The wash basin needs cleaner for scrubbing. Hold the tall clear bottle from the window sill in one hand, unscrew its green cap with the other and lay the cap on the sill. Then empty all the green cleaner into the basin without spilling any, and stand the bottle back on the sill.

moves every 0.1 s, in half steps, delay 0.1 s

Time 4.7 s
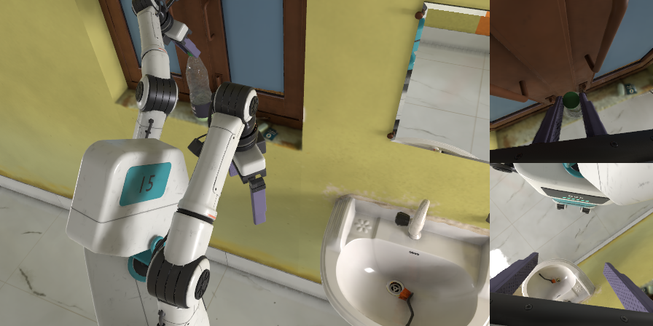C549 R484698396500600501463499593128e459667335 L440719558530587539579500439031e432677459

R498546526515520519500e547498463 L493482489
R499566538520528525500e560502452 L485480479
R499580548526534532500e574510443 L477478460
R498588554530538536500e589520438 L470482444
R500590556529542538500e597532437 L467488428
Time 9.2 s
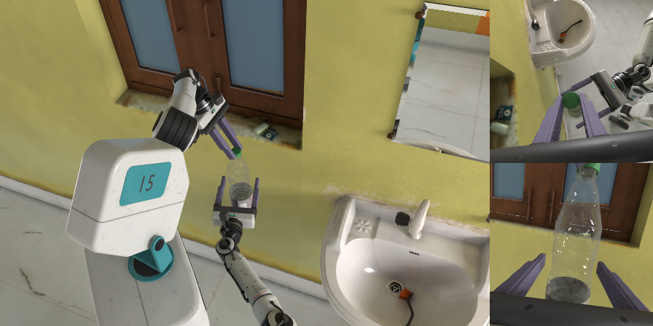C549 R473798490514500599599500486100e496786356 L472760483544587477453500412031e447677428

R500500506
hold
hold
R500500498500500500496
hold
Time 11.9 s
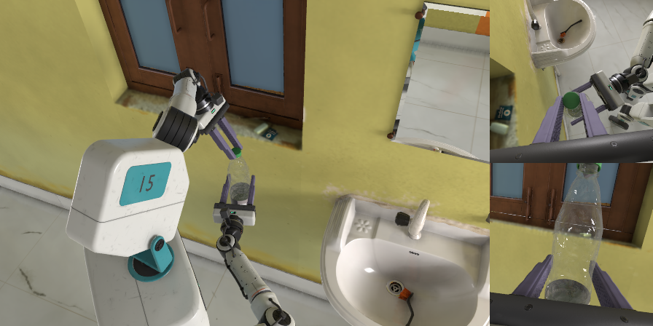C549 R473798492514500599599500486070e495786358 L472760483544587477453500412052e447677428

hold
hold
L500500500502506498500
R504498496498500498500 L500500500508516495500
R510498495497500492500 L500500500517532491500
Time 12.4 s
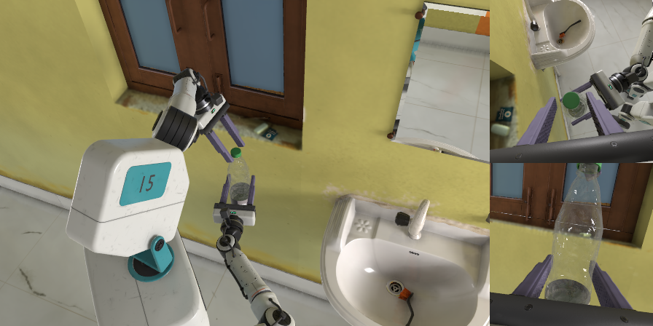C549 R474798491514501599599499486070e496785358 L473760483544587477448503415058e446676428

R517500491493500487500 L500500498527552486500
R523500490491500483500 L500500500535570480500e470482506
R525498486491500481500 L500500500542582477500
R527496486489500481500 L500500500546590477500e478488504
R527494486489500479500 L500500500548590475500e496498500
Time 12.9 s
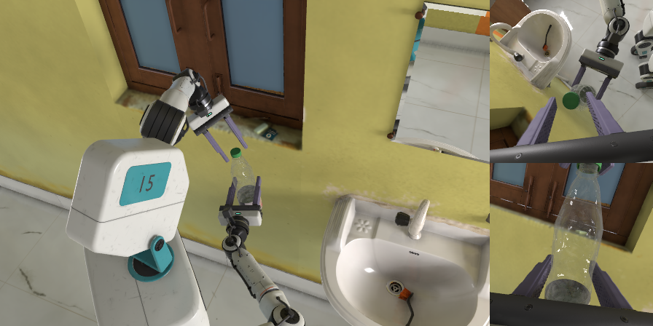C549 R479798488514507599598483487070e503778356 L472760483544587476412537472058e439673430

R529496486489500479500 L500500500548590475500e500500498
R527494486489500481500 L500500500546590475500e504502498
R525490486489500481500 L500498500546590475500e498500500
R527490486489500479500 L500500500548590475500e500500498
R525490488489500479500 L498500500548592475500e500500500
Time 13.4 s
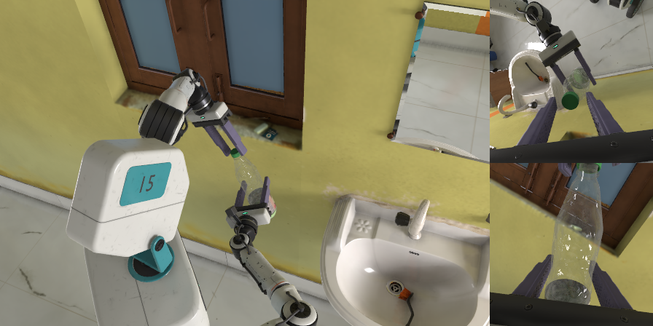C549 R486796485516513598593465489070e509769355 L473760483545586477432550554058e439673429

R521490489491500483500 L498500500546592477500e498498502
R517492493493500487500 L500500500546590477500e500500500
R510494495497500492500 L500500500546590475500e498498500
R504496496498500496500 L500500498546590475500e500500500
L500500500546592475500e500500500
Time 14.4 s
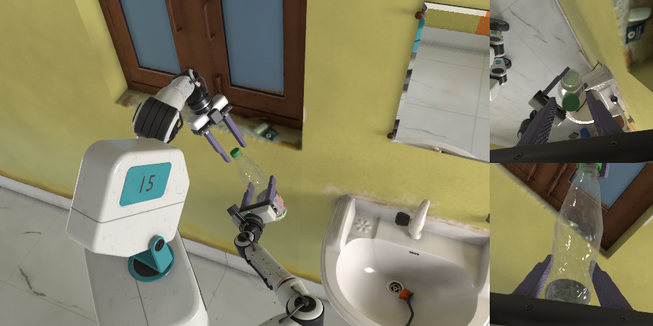C549 R491794482518517597588453492070e513760354 L472760483544587477573480565058e436671430

L500500498504508498500
hold
hold
L500500498500498500500
L500500496502498500500
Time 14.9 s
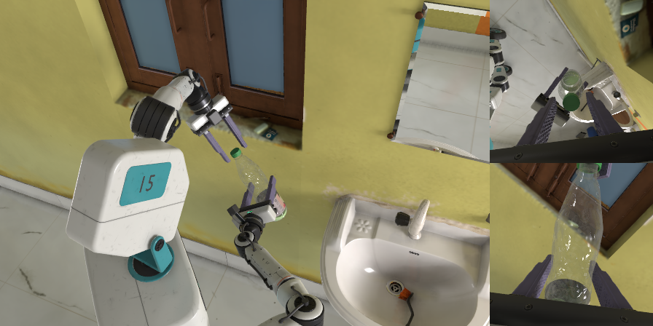C549 R491794482518517597588453492070e513760354 L472760483544587477575478563058e436671430

L500500496504498500500
L500500498502498500495
hold
hold
L498500498500500500495
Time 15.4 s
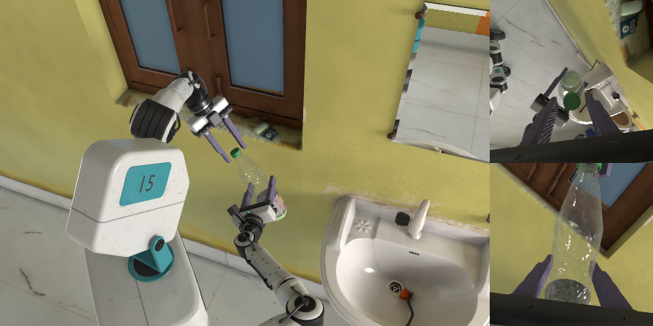C549 R491794482518517597588453492070e513760354 L473760482545587479574477563053e436671428

hold
L500500500500500500495
hold
L500500500500500500495
hold
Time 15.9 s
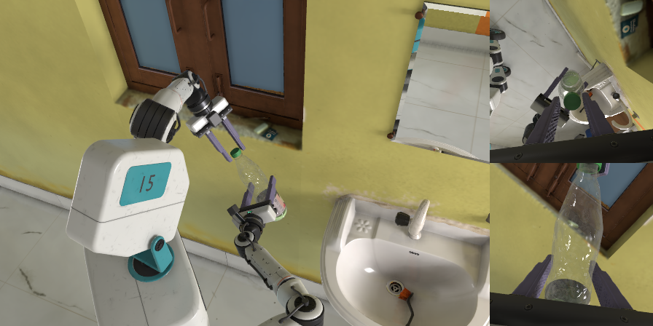C549 R491794482518517597588453492070e513760354 L472760482545587479574478563038e436671428

L500498500500500500495
hold
L500500500500500500495
hold
hold
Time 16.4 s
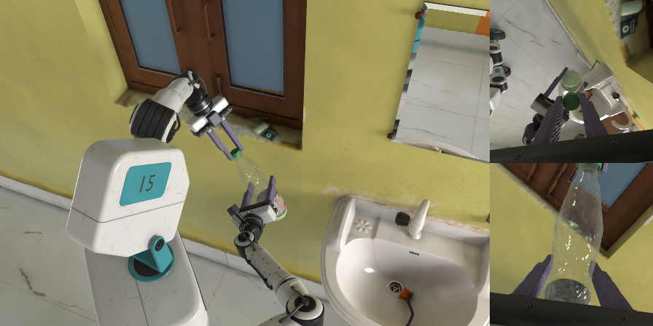C549 R491794482518517597588453492070e513760354 L472760482545587479574477563031e436671428

hold
L500500500498494502495
L500500500492486503500
L500500500485472507500
L500500500479458511500
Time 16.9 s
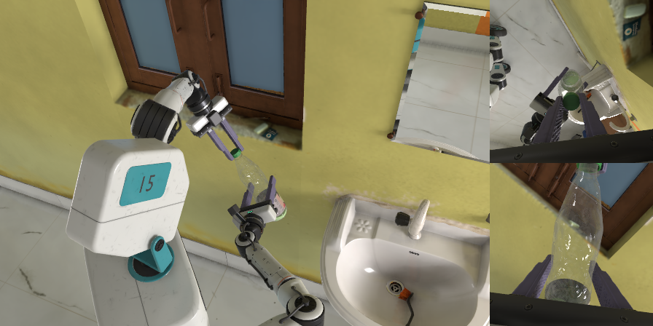C549 R491794482517518597588453494070e513759354 L472760482544587479568483571031e437671428

R502498500502504498500 L500500500471444512500
L500500500465430516500
L500500500459420519500
L500500498454414521500
L500500500454410521500
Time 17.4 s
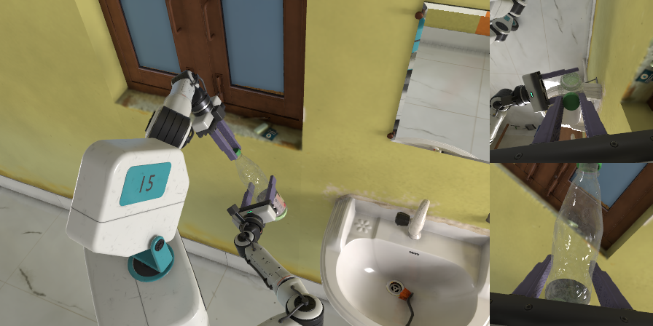C549 R491794482518517597588453492070e513759354 L472760482545587479509520598031e445676426

L500500500452408523500
L500500500452408523500
L500500500452406523500e510508499
L500500500452406523500e498498500
L500500500452406521500e504502500
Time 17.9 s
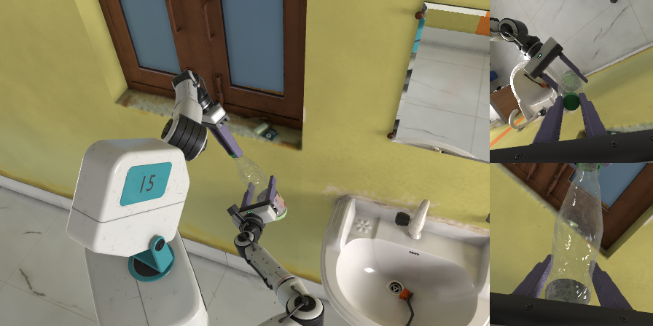C549 R491794482518517597588453492070e513760354 L472760482544587479435547559031e451680425

L500500500452406521500e502502500
L500500500452406523500e500502500
L500498500452406523500e496498500
L500498500452406521500e500500500
L500500500452406521500e498498500
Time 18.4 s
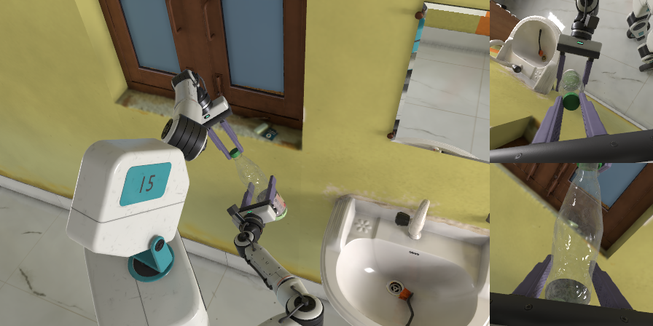C549 R491794482518517597588453492070e513760354 L472759482544587478416532456031e451680425

L502500500452406523500e500500500
R498500500500500502500 L500500502452404523500e498498500
L500500502452404523500e500500498
L500500500452406523500e498498500
L500500500452406523500e500500498
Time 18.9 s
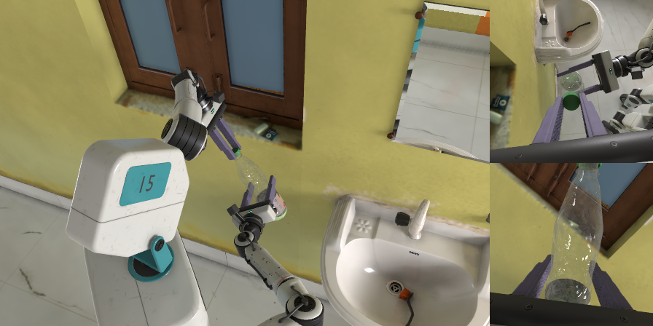C549 R491794482518517597588453492070e513760354 L472759482544587478484484403031e451680425

R500498498 L500500500452406523500e498498498
L500500500452406523500e502502498
L500498502454408523500e498498498
L500498502456412521500
L498496502463424517500e500500498
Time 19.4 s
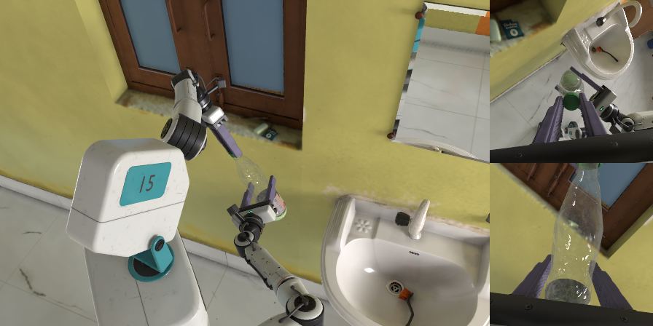C549 R491794482518517597588453492070e513760354 L472759482545587479565452441031e452681425

L498496500469440514500e490492501
L498496500479460509500
L498498500488478505500
R502500500
L500500500
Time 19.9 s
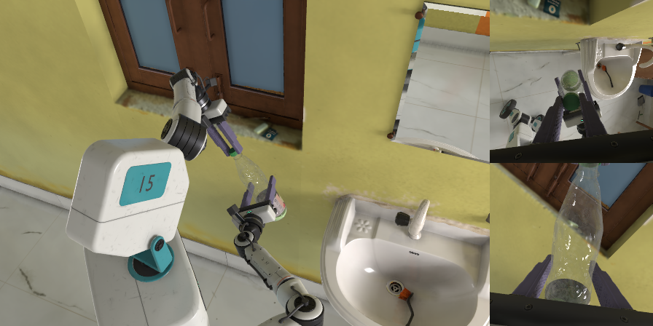C549 R491794482518517597588453492070e513760354 L472758482545587479583451475031e451680425

L500500500500500500500
hold
hold
L496494502
L492488503
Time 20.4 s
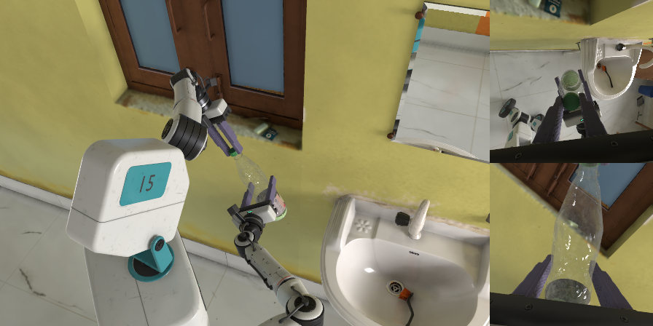C549 R491794482518517597588453492070e513760354 L471758483545587479583451475031e451680425

L487484513502500502500
L484484525506500506500e491494509
L481498545511502511500
L479514567517502515500
R506500494500500504500 L480534587523502522500
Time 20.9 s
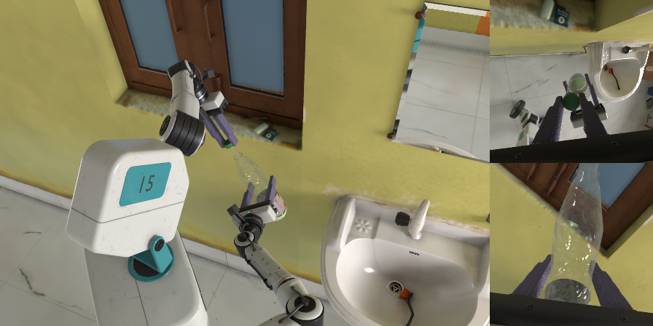C549 R491794482518517597588453492070e513760354 L467756490539590484586457471031e450679428

R515500487501500510500 L483546599526502526500e534532536
R530502474503500518500 L483550603528502528500e534536536
R541502461504500526500 L483550603530502528500e536542535
R550500451508502533500 L485548601528502524500
R556502448507502537500 L489546595525500520500
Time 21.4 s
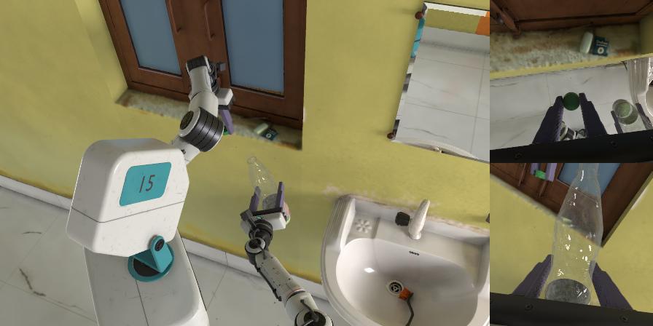C549 R499795474515517597596473490070e518764342 L462770520514599508592490462031e460691441

R562500448506502534500 L498546588517500513500
R566500446506502532500 L507544579509500509500
R570500447506502528500 L511542569506500502500
R572498447504500522500 L514540559
R574496445505500520500 L513536545e493522544
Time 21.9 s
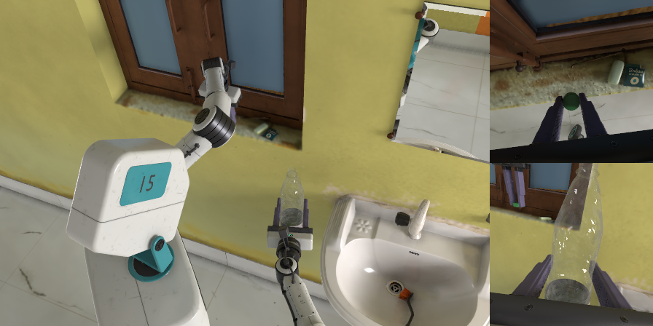C549 R516795461512517598599501488070e521768324 L463780539506599516592500461031e464701453

R576496445505502520500 L510532531
R576498445505502520500 L505526516
R576496447503502520500 L502518506
R574498447503502520500 L500510502500500500500
R572498449504502522500 L500506500
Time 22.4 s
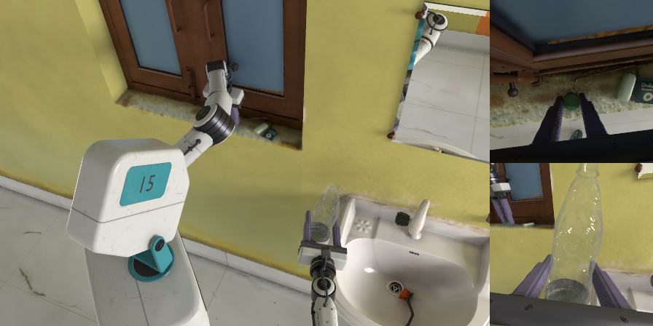C549 R536794446509515598597520488070e520770307 L465787545507598516592500462031e463706460

R561502454504502524500
R549506465504502526500
R529516480504504530500
R511524493503506536500
R498528502501506538500
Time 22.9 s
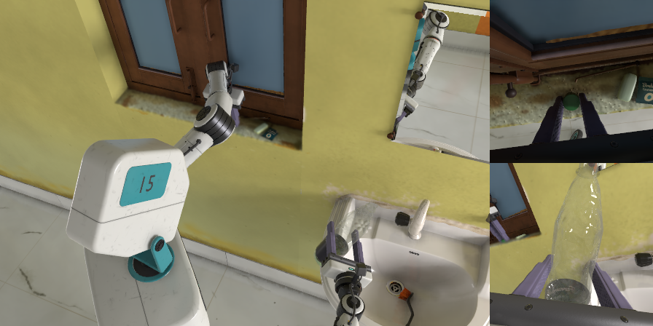C549 R549797436508514599586549486070e518773300 L465788545507598516592500462031e463706461

R494528506501506538500
R494530506503506540500
R494530506503506540500
R492526505501506536500
R494522504502506530500
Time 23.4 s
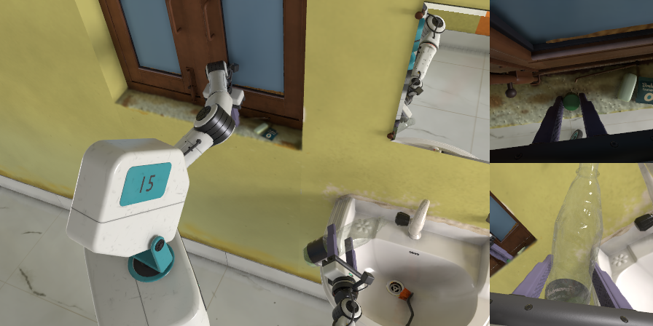C549 R547805438508514599562577484070e517777303 L465788545507598516592500462031e463706461

R496518502500504522500
R498510502501502514500 L500500500500500500519
R498504502
hold
hold
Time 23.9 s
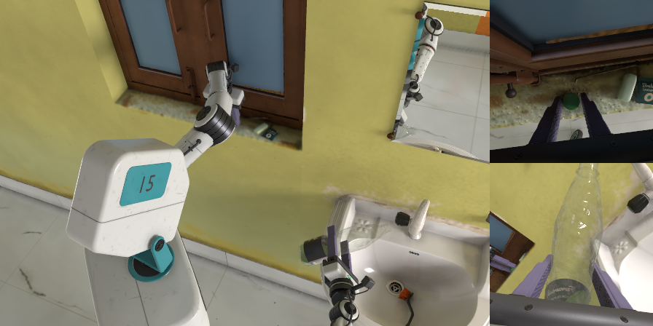C549 R547808438509514599552584484070e516779303 L465788545507598516592500462050e463706461

hold
hold
R500506500501500508500 L498490498
R500516502501502516500 L498478494500500500540
R500526504502504524500 L497460488500502500540
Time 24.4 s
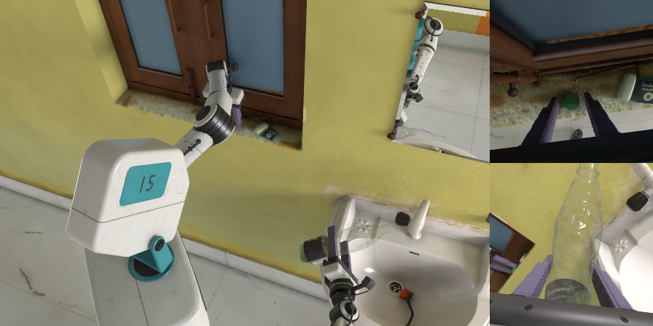C549 R547810438508514599547587484070e515780304 L465786544507598516592500461050e463705460

R498534506502504530500 L491448479500506498540
R500534504502504530500 L483444459502516494540
R500528504502504528500 L478444438503524490540
R500522504502504524500 L473444422505530488520e467426432
R502518504501504520500 L470446414505536486500
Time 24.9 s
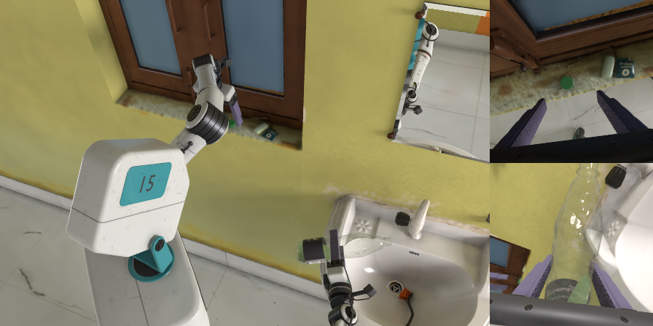C549 R547818440508514599523596485070e513784308 L460771531516597517584495446100e458691447

R502514502501504518500 L468448410505538486500
R502512502501502516500 L470450412503538486500
R504508502499502512500 L477456424503540484500
R504506502499502510500 L482464441505544484500e434452471
R502506502501500508500 L489472457505546482500
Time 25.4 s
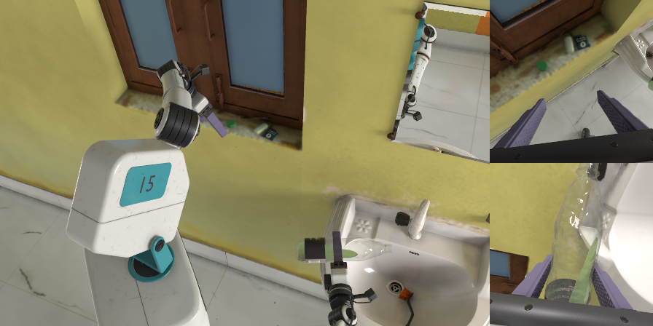C549 R547821440509514599510598485070e513784309 L454759511534593514561489421100e447677432

R502506500501500508500 L496480470505548480500e447474516
R502506500499502508500 L500484476505550480500e470488528
R502504502499502508500 L500484478505550482500e484496533
R500502502502500506500 L498482478507550480500e490500535
R500502502502500506500 L498482478507550480500e493504540
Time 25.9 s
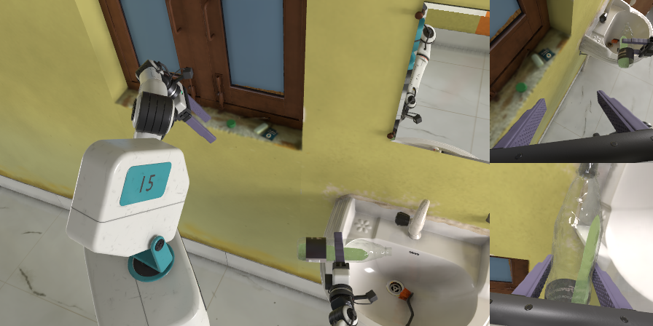C549 R548822441508514599502599486070e513784310 L452754503553585498516487402100e435671435

R502502500500502506500 L498482476507550480500e497506540
R500500500500502504500 L496482476507550480500e497508540
R500500500500500504500 L494482475505548480500e481502539
R500500500500500504500 L494484475505546480500e466496534
R498498502502500504500 L495488482505538484500e466496524
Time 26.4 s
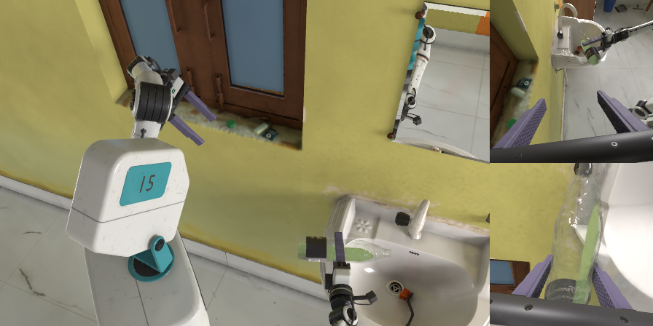C549 R548823441508514599497599486070e513784311 L451748496563573473464497407100e430672447

R498500500502502504500 L497492488503526490500e477498516
R500500500500502504500 L499494492502512496500
R500500500500500504500 L500498498
R498500502500500504500 L500500500500500500500
R496500502500500504500
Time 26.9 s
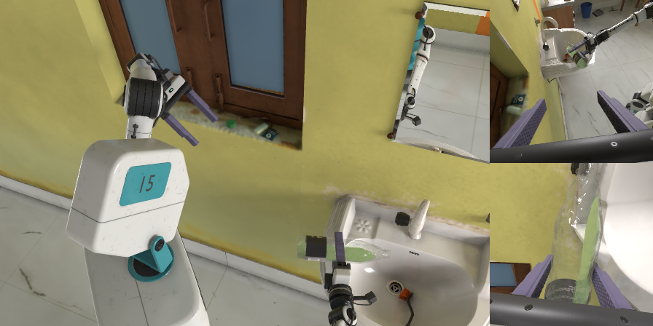C549 R548823441508514599494599486070e513785311 L451747494562571467453500412100e427671449

R494498502500500504500
hold
R496498500502500502500
R496498502502500502500
R494498502500500504500
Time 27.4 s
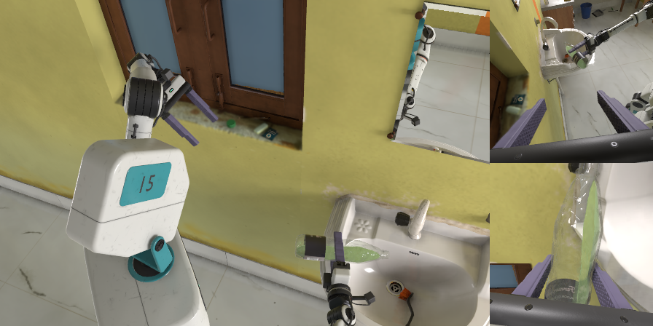C549 R546823441508514599491599487070e513785311 L451747495562571467453500412100e427671450

R494498502
R496498500500502502500
R496500500
R496500500502500502500
R496498502502500504500
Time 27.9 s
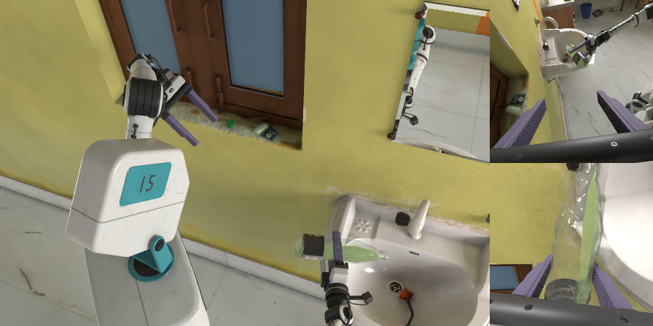C549 R545823441508514599488598487070e513785310 L451747495562571467453500412100e427671450

R498498502500500504500
hold
R498500500500500502500
hold
R500498500500500502500
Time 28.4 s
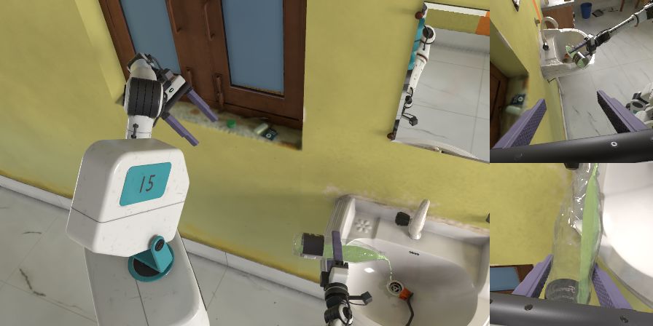C549 R545823442508514599485598487070e513785310 L451747495562571467453500412100e427671450

R502498500500500504500
hold
R500498502502500502500
R500498502502502502500
R500500500500502502500
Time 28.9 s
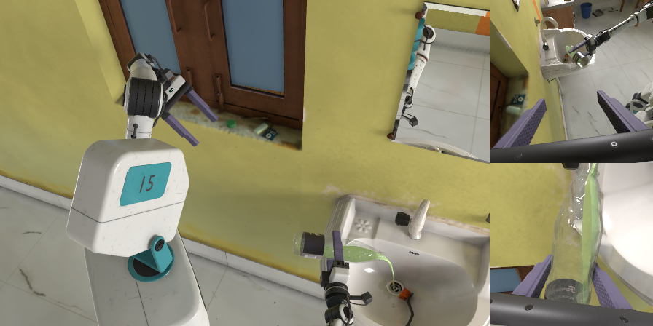C549 R545822442508514599482598488070e513785311 L451747495562571467453500412100e427671450

R500498500500500502500
R500498500500500502500
R500500500500500502500
R500500500500500502500
R500498500500500504500
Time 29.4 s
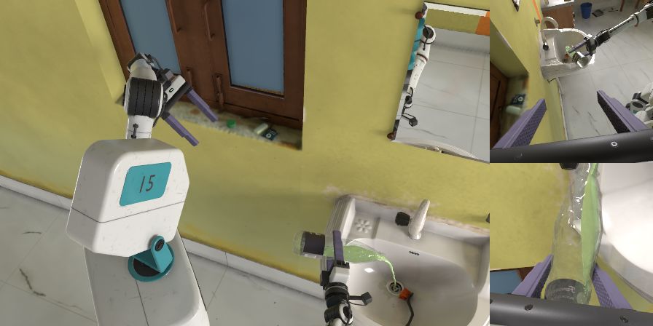C549 R545822442508514599480597488070e513785311 L451747495562571467453500412100e427671450

hold
R502498500500500502500
R502500500500500502500
R500500502500500502500
R500500502500502502506
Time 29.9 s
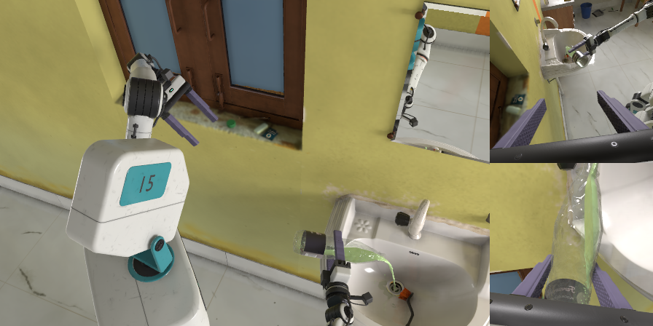C549 R545822442508514599477597488070e514784311 L451747495562571467453500412100e427671450

R502498500502502504500
R502498500502500504500
R504498500500500504500
R506498500500502506500
R506498500500502506500
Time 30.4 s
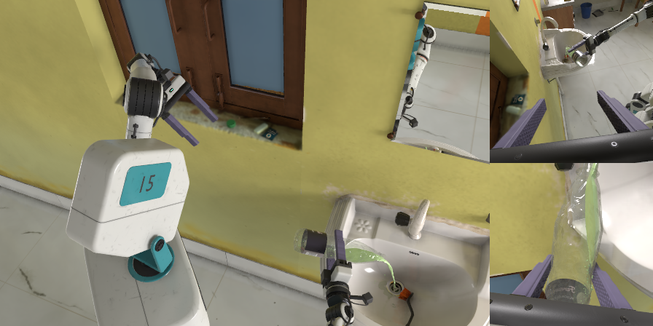C549 R546821442508514599472595489069e514784311 L451747495562571467453500412100e427671450

R506498500500500506500
R506498500502500506500
R508498501502502506500
R506498500500502506500
R506496500500500506500
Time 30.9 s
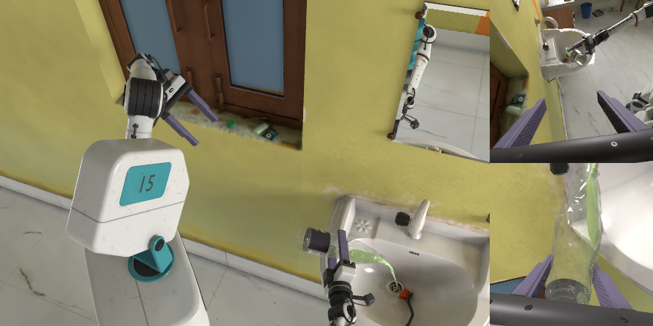C549 R548821442509514599466594490069e515782312 L451747495562571467453500412100e427671450

R508498501501500508500
R510498501501502508500
R516494501501502512500
R524490502501502516500
R532488502501502518500
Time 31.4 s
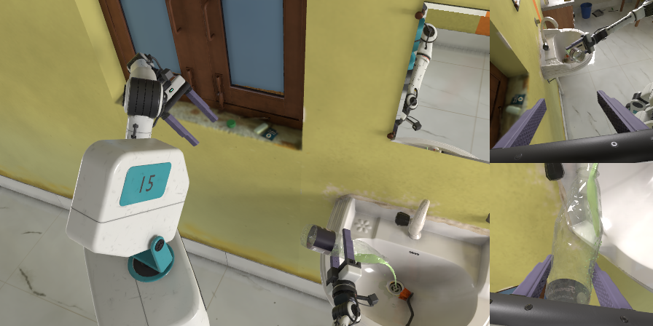C549 R552820443508514599456589491069e516780314 L451747495562571467453500412100e427671449

R536486501500504522500
R542482501502504528500
R546480501502504530500
R544480501502504528500
R538482501500504524500
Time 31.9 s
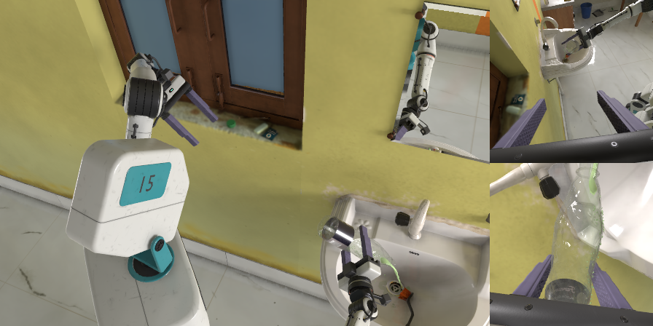C549 R562815443508514599437577494069e519774319 L451747495562571467453500412100e427671449

R526488502501504516500
R514494501501502508500
R504498500
hold
hold
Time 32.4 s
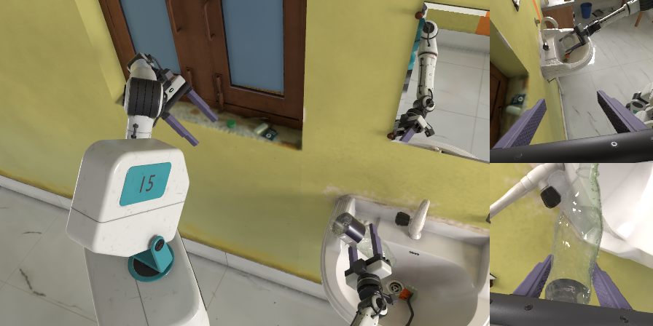C549 R567813443508514599429570496069e520771323 L451747495562571467453500412100e427671449

hold
hold
hold
hold
hold
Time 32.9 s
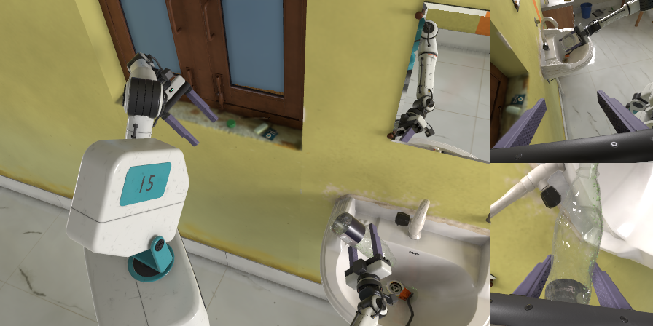C549 R567813443508514599429570496069e520771323 L451747495562571467453500412100e427671449

hold
hold
hold
hold
hold
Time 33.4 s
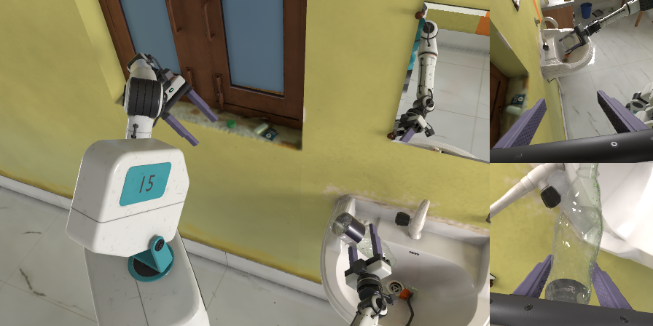C549 R567813443508514599429570496069e520771323 L451747495562571467453500412100e427671450

hold
R498502500500500498500
R494506500499500492500
R486512497497498482500
R480518497498496474500e497510490
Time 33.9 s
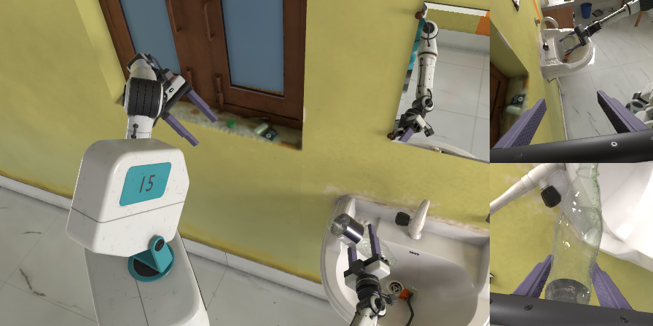C549 R566814443508514599432574495069e520771322 L451747495562571467453500412100e427671450

R474524496499494464500
R470526496497494456500
R468522494497494454500
R468518492495492452500
R467512492496492448500
